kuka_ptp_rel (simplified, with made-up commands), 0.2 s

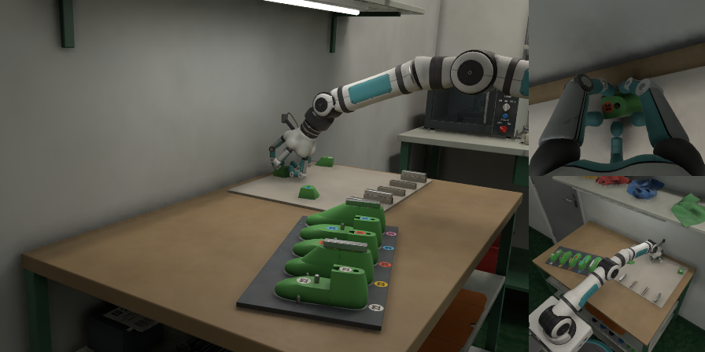R joints 5 74 37 6 33 150, 948 -59 27, 59 0 -81, -76 -36 -55, 32, tips 0 -17 140, 17 -5 147, 16 22 109, -16 22 108, -26 -9 108. Torso joints 669. Base. Camera 135 1314 385, 52 -82 -23, -84 -54 3

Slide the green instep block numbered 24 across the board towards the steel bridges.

PTP_REL {A1 0.09, A2 -2.35, A3 4.29, A4 0.74, A5 -1.43, A6 -0.63}
SET_thumb({thumb_x 0.0, thumb_y 0.9, thumb_z -1.1})
